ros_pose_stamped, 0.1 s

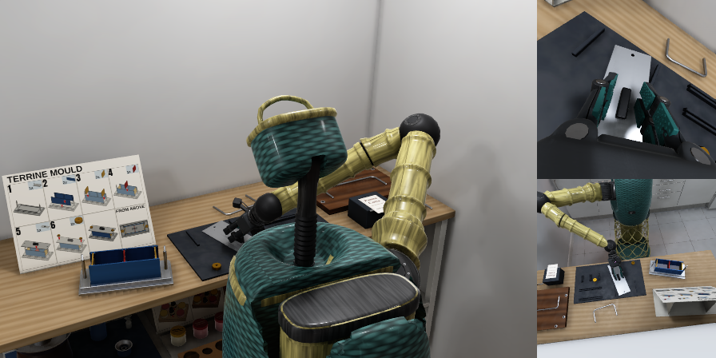R 753 -126 50, 71 19 -68, 34 -94 9, 40. Base. Camera -885 509 1073, 82 -38 -43, -41 -91 1
pose: {position: {x: 0.7530, y: -0.1259, z: 0.0505}, orientation: {x: -0.900, y: -0.178, z: -0.397, w: 0.026}}
gripper: {position: 0.0400}
base: {forward: 0.0000, left: 0.0000, turn_left: 0.000}

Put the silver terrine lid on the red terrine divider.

pose: {position: {x: 0.7523, y: -0.1257, z: 0.0502}, orientation: {x: -0.900, y: -0.178, z: -0.397, w: 0.026}}
gripper: {position: 0.0000}
base: {forward: 0.0002, left: 0.0000, turn_left: 0.000}
